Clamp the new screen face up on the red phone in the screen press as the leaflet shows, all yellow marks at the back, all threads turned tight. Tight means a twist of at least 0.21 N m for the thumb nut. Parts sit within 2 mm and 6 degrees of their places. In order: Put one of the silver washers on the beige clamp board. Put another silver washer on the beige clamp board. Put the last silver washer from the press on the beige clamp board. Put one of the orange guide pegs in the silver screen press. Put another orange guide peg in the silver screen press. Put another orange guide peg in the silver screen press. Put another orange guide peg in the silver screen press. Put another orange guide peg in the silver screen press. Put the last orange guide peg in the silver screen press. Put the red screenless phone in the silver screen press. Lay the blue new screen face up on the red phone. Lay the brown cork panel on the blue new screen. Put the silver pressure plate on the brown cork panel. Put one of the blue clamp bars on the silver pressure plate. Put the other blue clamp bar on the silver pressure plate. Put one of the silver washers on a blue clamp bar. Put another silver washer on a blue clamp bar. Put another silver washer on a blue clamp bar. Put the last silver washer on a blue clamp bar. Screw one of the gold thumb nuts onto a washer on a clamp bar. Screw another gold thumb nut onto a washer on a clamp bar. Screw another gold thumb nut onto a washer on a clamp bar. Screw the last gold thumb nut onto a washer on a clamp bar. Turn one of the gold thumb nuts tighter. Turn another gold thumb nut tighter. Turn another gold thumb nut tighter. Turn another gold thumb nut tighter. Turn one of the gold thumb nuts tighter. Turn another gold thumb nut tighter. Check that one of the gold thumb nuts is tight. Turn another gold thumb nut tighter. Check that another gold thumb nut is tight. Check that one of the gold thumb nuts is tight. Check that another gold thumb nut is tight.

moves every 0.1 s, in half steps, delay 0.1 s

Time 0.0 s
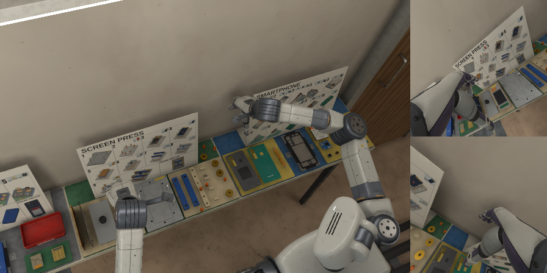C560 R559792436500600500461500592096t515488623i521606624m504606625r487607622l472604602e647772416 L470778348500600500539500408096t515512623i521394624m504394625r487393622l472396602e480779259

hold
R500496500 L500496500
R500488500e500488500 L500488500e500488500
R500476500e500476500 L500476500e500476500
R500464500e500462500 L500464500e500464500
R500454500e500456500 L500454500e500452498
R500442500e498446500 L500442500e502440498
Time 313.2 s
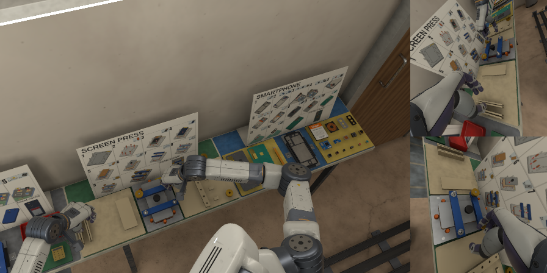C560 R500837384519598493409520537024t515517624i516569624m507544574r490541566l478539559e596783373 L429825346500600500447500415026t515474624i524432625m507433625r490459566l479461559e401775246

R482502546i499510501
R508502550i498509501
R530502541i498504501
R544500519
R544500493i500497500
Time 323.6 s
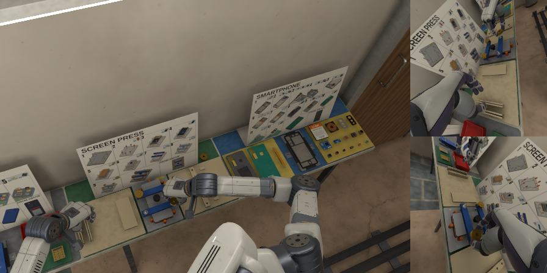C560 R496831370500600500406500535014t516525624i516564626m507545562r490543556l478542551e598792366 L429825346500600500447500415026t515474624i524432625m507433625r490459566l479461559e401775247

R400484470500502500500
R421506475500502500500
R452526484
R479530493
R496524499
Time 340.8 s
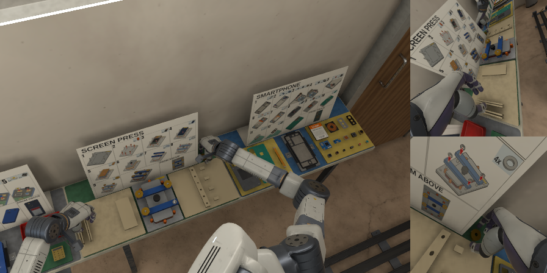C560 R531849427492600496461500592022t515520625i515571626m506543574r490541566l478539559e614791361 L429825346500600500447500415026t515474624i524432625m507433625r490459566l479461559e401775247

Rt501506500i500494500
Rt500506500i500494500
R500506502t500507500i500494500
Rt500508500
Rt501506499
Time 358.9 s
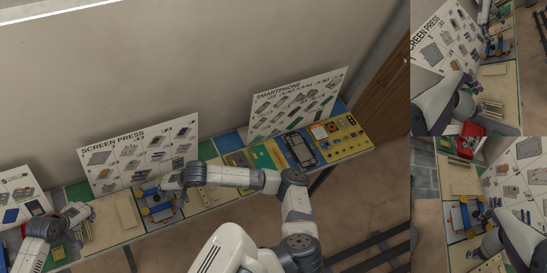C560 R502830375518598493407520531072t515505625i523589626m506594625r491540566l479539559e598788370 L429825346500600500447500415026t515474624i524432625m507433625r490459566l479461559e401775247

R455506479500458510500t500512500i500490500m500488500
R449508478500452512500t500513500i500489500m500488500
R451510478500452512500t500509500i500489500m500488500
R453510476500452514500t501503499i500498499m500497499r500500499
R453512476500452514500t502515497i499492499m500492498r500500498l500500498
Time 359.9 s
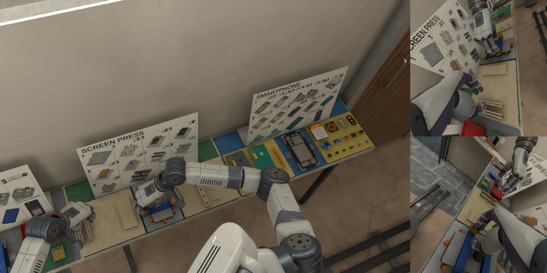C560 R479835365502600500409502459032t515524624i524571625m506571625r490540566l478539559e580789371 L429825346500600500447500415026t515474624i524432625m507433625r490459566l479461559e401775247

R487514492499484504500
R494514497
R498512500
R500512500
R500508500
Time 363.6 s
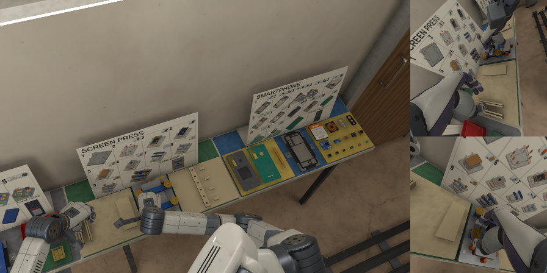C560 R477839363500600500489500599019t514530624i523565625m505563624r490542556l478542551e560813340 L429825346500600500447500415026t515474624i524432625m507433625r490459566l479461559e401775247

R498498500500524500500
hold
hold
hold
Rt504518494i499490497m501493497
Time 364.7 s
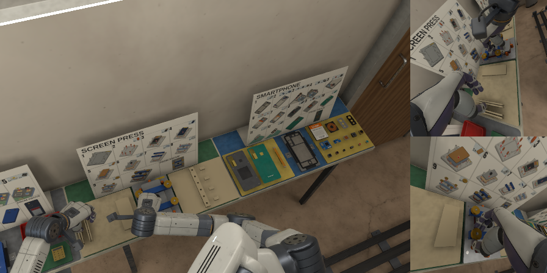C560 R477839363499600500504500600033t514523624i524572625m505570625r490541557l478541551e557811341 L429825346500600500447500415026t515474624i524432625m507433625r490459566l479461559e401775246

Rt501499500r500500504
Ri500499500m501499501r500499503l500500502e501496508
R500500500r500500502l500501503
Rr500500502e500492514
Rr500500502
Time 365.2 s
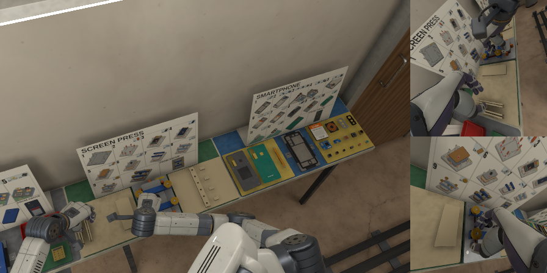C560 R477839363499600500504500600038t515520624i524573625m506573626r490540563l479540557e557811342 L429825346500600500447500415026t515474624i524432625m507433625r490459566l479461559e401776247

R500492502r500500502l500500501
R500484500
R499480504500488500500l500499501
R497486508500468500500
R495494515500448500500
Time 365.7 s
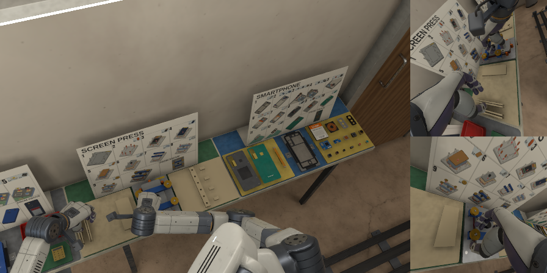C560 R477836364500600500499500600038t515520624i524573625m506573626r490540565l478539559e558809345 L429825346500600500447500415026t515474624i524432625m507433625r490459566l479461559e401776246

R493498519500434500500
R492498523500426500500e558474552
R490496523500422500500e558468554
R492496523500422500500e554466553
R493496521498422502500e551466549
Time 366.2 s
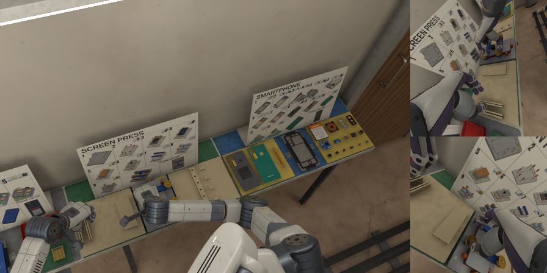C560 R475835368501600500445500584038t515520624i524573625m506573626r490540565l478539559e571804357 L429825346500600500447500415026t515474624i524432625m507433625r490459566l479461559e401775246

R493496521498422502500e543460545
R490496523498424502500e533456544
R490496523500424502500
R490498523500422500500
R492496523498422500500
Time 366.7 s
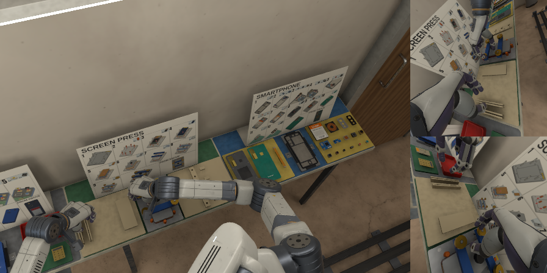C560 R473834373501600500406501534038t515520624i524573625m506573626r490540565l478539559e578793367 L429825346500600500447500415026t515474624i524432625m507433625r490459566l479461559e401776246

R490496523498422502500
R492496523498422502500
R491500521498422502500
R491504517498432502500
R494512515500448502500
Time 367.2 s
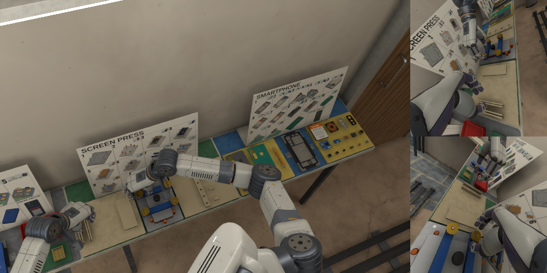C560 R471834378501600500404501471038t515520624i524573625m506573626r490540565l478539559e571785372 L429825346500600500447500415026t515474624i524432625m507433625r490459566l479461559e401775247

R496518512500468500500
R499522506500486500500
R500520500500496500500
R502514500
R500506500
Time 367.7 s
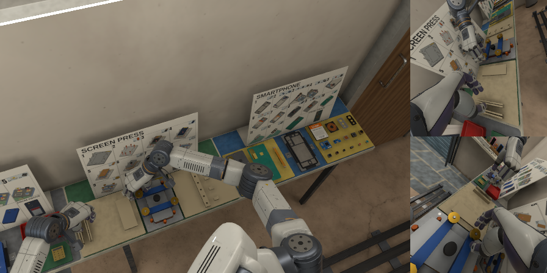C560 R470838380501600499412500453038t515520624i524573625m506573626r490540565l478539559e567785371 L429825346500600500447500415026t515474624i524432625m507433625r490459566l479461559e401775247

hold
R498502500
hold
hold
hold
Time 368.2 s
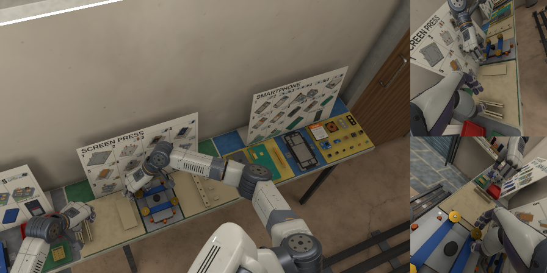C560 R470839380501600500412500453038t515520624i524573625m506573626r490540565l478539559e567785371 L429825346500600500447500415026t515474624i524432625m507433625r490459566l479461559e401775246

Rt500511501i500488500m500488500
hold
Rt500511500i500494500m500494500
Rt500502499i499497499m500498499
Rt502515495i498491497m499492496r500500499l501500499
Rt503527490i498485495m499486494r500500497l501500497
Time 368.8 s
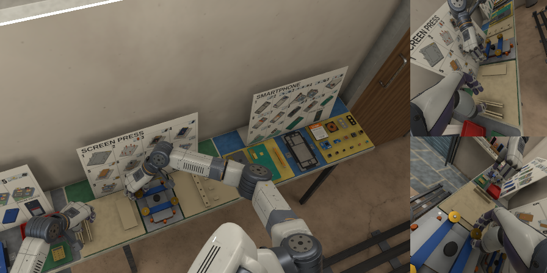C560 R470839380501600500412500453023t515527625i524565626m507565626r490540565l478539559e567785371 L429825346500600500447500415026t515474624i524432625m507433625r490459566l479461559e401775246

Rt504535485i497481493m499482492
Rt505536484i497480493m499483492r500500497l501500497
R500498500500516500500t505536484i497479493m499482492r500500497
R500498500500546500500i497479492m500483492l500500498
R500500498500570500500t504534485r500500497l500500498
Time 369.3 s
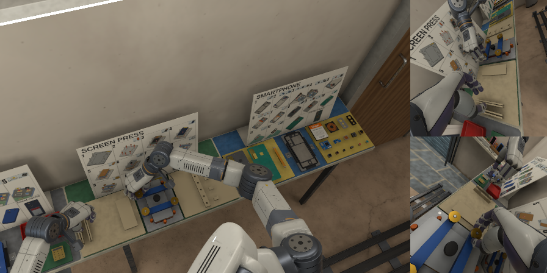C560 R470839380501600499409501459019t514529624i524564626m505562625r491540561l479539555e569786371 L429825346500600500447500415026t515474624i524432625m507433625r490459566l479461559e401775246

R502500498502576500500t504531487i497482493m500486493l500500498
R503500496502572500500t504529488i498484494m499487494r499501497l500501498
R500500498500568498500t504527490i498485495m499488495
R500500498500566498500t505525491l500501499
R500500498500564500500i497486495m500489495r500501499l500501499
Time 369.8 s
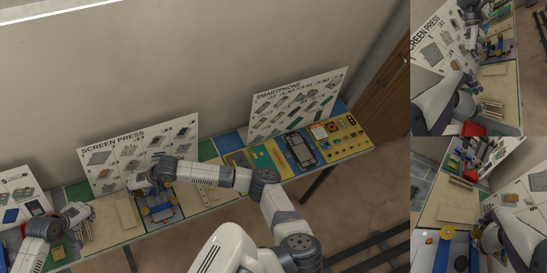C560 R470839380501600499401501516019t513529624i525564626m505562625r490540557l479540552e575791369 L429825346500600500447500415026t515474624i524432625m507433625r490459566l479461559e401775246

R500498498502564500500
R500498498502564500500t505525491r500502499l500501499
R498498498502562498500
R498498498500560498500t504526491i498484495m500488495
R498498498500558498500t505527490e463518476
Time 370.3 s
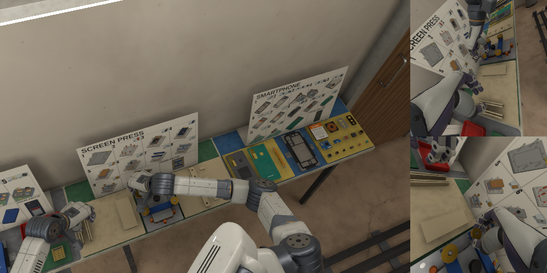C560 R470839380500600500423500563020t514529624i524564626m505562625r490542556l478542551e571798362 L429825346500600500447500415026t515474624i524432625m507433625r490459566l479461559e401775247

R498498498500558500500r500501500
R498498498500558498500
R496498497500558498500t505526491
R496498497500558498500
R496498497502558498500e448506473
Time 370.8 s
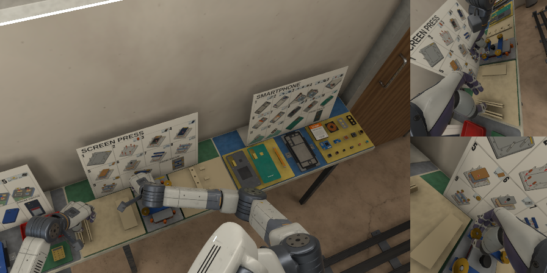C560 R470839380500600499461501592019t513529624i525563626m505562625r490543556l478542551e562802356 L429825346500600500447500415026t515474624i524432625m507433625r490459566l479461559e401775247

R496498497500558498500t507525491i496486495m500489495
R496498497500556498500e447496479
R496498497500542498500t507524492
R496498497500524498500t506526491e476490498
hold
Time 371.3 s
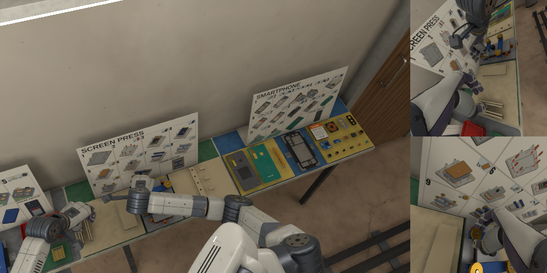C560 R470839380501600500502500600020t513528624i523564626m505562625r490543556l478542551e552802351 L429825346500600500447500415026t515474624i524432625m507433625r490459566l479461559e401775247

hold
Rt506527490i498484494m500488495
Rt505521493i499488496m500491496
Rt502507498i499496499m500497499
Rt500499500i499501500m500501500e501492508
Rt500497500i499503500m500503500
Rt500495500i500505500m500505500
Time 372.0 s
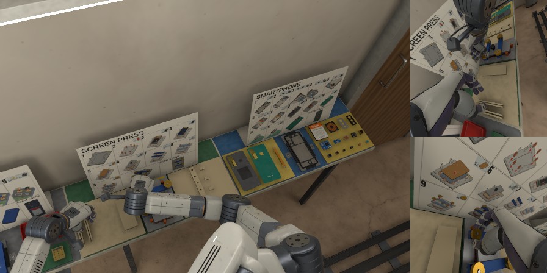C560 R470839380501600500504500600023t513527624i523566626m505564626r490543556l478542551e552800353 L429825346500600500447500415026t515474624i524432625m507433625r490459566l479461559e401775246

Rt501492500i500509500m500510500r500498503l500498504
Rt501495500i500506500m501509499r500497504l500499503
Rt501498500m501505500r500498507l501498505
Rt501500500m501500500l501500503
Ri500499500r500500504l500500503e503496507
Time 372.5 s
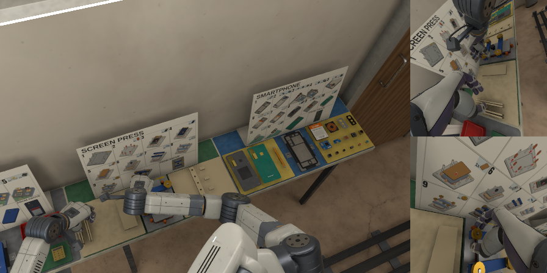C560 R470839380501600500503500600039t514520624i523573626m506574625r490540562l478540556e552800353 L429825346500600500447500415026t515474624i524432625m507433625r490459566l479461559e401775246

Rl500500502
R500498500r500500502
R500496500l500500501
R500488500l500500501e501492508
R502482500500496500500
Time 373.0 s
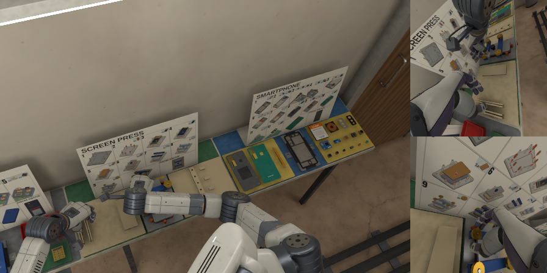C560 R470838380501600500503500600038t515520624i523573626m506573625r490540566l478540558e551799354 L429825346500600500447500415026t515474624i524432625m507433625r490459566l479461559e401776246

R512484498500478500500
R525492496500458500500
R535496496500440500500
R541496495500428500500
R543496495498424502500
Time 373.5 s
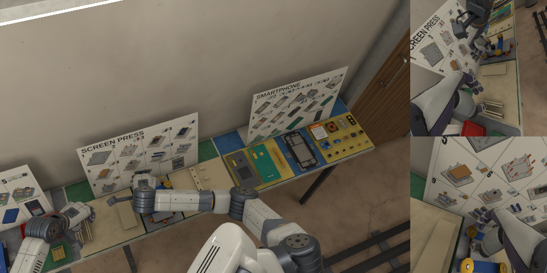C560 R474835379501600500474500597038t515520624i523573626m506573625r490540566l478540559e566799360 L429825346500600500447500415026t515474624i524432625m507433625r490459566l479461559e401775246

R544498493498422502500
R544498493498424500500
R544496493500422500500
R541496495500424502500
R543496495498422502500
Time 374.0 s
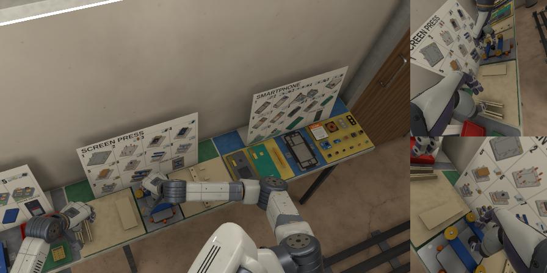C560 R485835377501600501422500562038t515520624i523573626m506573625r490540566l478540559e589793367 L429825346500600500447500415026t515474624i524432625m507433625r490459566l479461559e401775246

R543496495498422500500
R543496495498422500500
R541498495498422502500
R541496495498422502500
R541496495498422502500
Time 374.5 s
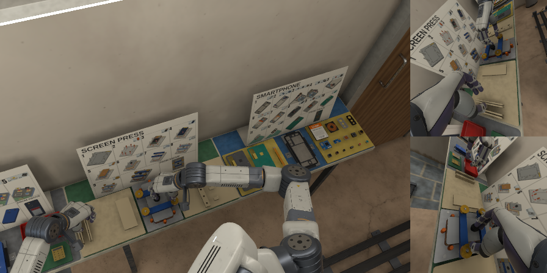C560 R495834376500600501400500502038t515520624i523573626m506573625r490540566l478540559e601781373 L429825346500600500447500415026t515474624i524432625m507433625r490459566l479461559e401776246

R539498494498426500500
R533510497498440500500
R523518498498458500500
R512524500498478500500
R504522499
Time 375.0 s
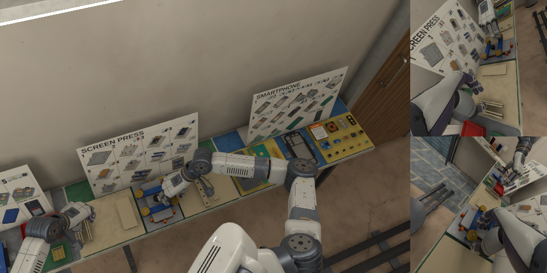C560 R503836375500600500411500454038t515520624i523573626m506573625r490540566l478540559e602779374 L429825346500600500447500415026t515474624i524432625m507433625r490459566l479461559e401776246

R502518500
R500510500
R500504500
R500502500
hold
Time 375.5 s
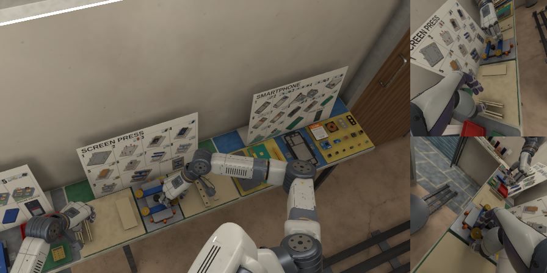C560 R503839375500600500412500453038t515520624i523573626m506573625r490540566l478540559e602780373 L429825346500600500447500415026t515474624i524432625m507433625r490459566l479461559e401776247

hold
hold
Rt500512500i501488500m500488500
hold
Rt500511500i500493500m500492500
Rt501501500i499495499m500498499
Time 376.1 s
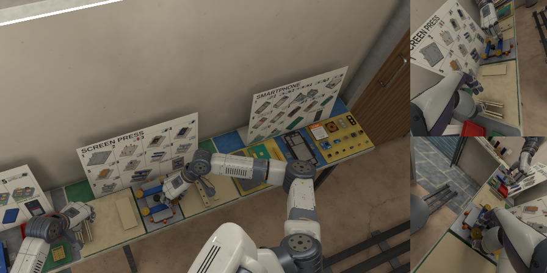C560 R503839375500600500412500453023t514528625i525566627m507566627r490540566l478540559e602780373 L429825346500600500447500415026t515474624i524432625m507433625r490459566l479461559e401776246

Rt502514495i498489496m499492496r500500499l501500499
Rt503527489i497483494m499486493r500500497l501500498
R502500500500516500500t504532487i497481493m499484493l501500497
R502500500500546500500t505534485i497479492m499483492r500500497
R502498500502570500500t506534485m499482492r500500497l500500498
R502498500502576500500t508534485r500500497l500500498
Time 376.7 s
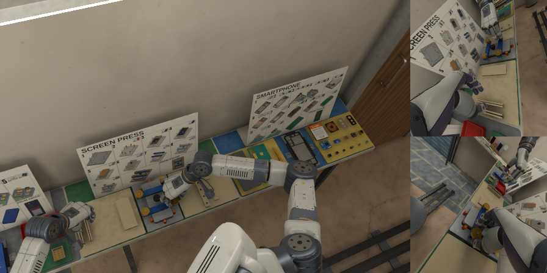C560 R503839375500600500405500469019t511530624i526564626m506565625r490540562l479540556e606781372 L429825346500600500447500415026t515474624i524432625m507433625r490459566l479461559e401776246

R500498500500574500500t509533486r500500497l500501498
R500500500500570500500t510531487i495481493m500482492r500500497l500501498
R500500500500566500500t510529488i495483494m500484493l500501498
R500498500502564500500t511528489i495484494r500501498l500501498
R500498500500566500500t511526490m499485494l500501498e490538476
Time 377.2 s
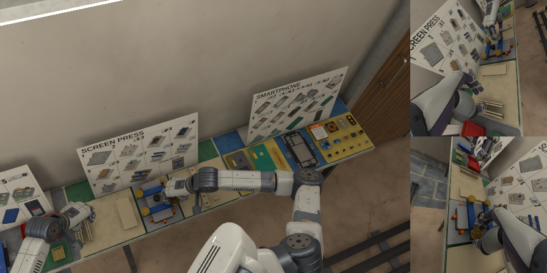C560 R503839374500600500403500526019t510530624i525563626m506565625r490540558l478541553e609787366 L429825346500600500447500415026t515474624i524432625m507433625r490459566l479461559e401775246

R500498502500566500500t512526490
R502498502500556500500i496485494m500486494r499501499
R502498502502540500500t512526490i497485495
R502498502502528500500
R504498503502522498500t507528489i497484495m499484493r500502499
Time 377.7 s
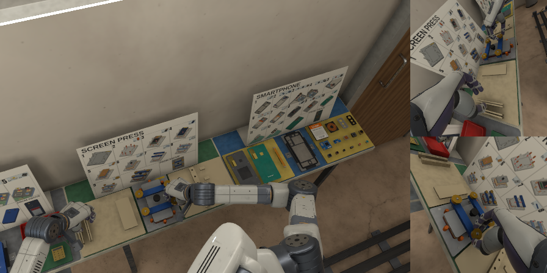C560 R503839374500600500423500564020t516529624i525562625m507565626r490542556l478542551e605795362 L429825346500600500447500415026t515474624i524432625m507433625r490459566l479461559e401775246

R504498503500520498500t505531487i496484494m499483492
R504500503500520498500
R503500505500520500500t506530488
R503498505500520500500i497485494
R505498505500520500500
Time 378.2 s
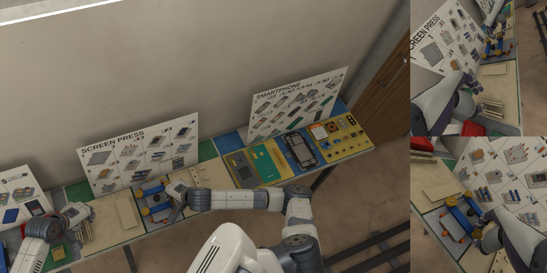C560 R502839374500600500435500576019t514530624i524562625m508566626r490543556l478542551e602798360 L429825346500600500447500415026t515474624i524432625m507433625r490459566l479461559e401775246

R505500505500520498500
R505500505500520498500t508529488i496486495
R505498505500522498500
R505498505500522498500e484508497
R505500505500522498500
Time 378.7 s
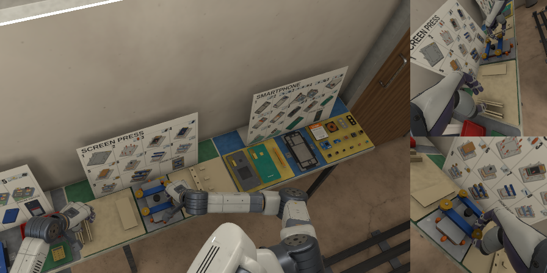C560 R502839374500600500447500585020t514530624i524562625m508567626r490543556l478542551e599801358 L429825346500600500447500415026t515474624i524432625m507433625r490459566l479461559e401775246

R505500505500520500500
R506500503500520500500t509529489
R502500500500494500500
hold
hold
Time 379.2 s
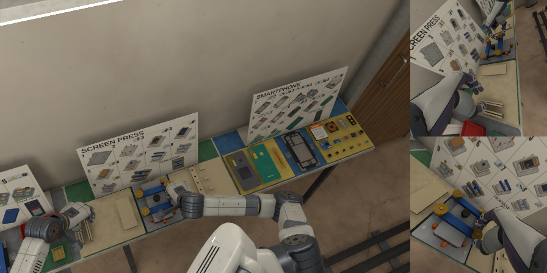C560 R502839374499600500453500589019t514529624i524561625m508566625r490543556l478542551e598802357 L429825346500600500447500415026t515474624i524432625m507433625r490459566l479461559e401775247

hold
hold
hold
Rt505516495i498493497m499490496
Rt500502500i500499500m500499500
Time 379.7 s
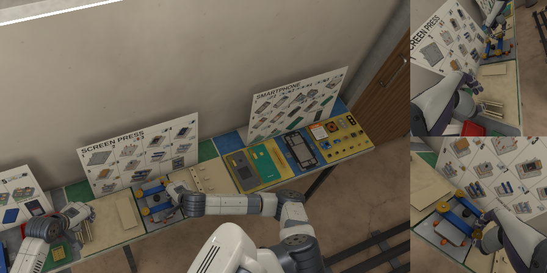C560 R502839374499600500452500588020t515529624i524562625m507566626r490543556l478542551e598802357 L429825346500600500447500415026t515474624i524432625m507433625r490459566l479461559e401775246

Rt500498500i500502500m500502500
Rt500496500i500504500m500504500
Rt500492499i500510499m500508499r500499502l500499501
Rt500493500i500511500m499507500r500498504l500499504
Rt500496500i499507500m499502500r500496505l500499503
Ri499501500r500499506l501499505
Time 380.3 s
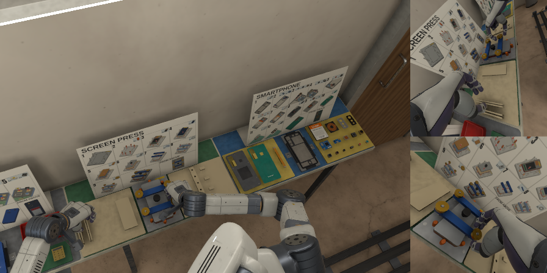C560 R503839374500600500452500588039t514520624i524574625m507575625r490542559l478541553e598802357 L429825346500600500447500415026t515474624i524432625m507433625r490459566l479461559e401775247

Rr500500504l500500503
Rr500501503l500500503
R500498500r500500502
Rr500500502
R500494500l501500501
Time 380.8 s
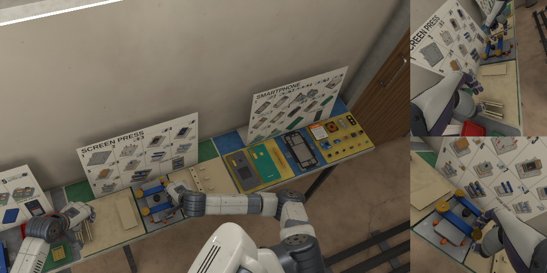C560 R502839374500600500452500588038t514520624i524573625m507573625r490541565l478540558e598802358 L429825346500600500447500415026t515474624i524432625m507433625r490459566l479461559e401775246

R500484500
R500478502500494500500
R497476508500480500500l500499501
R494484515500460500500
R490490525500442500500
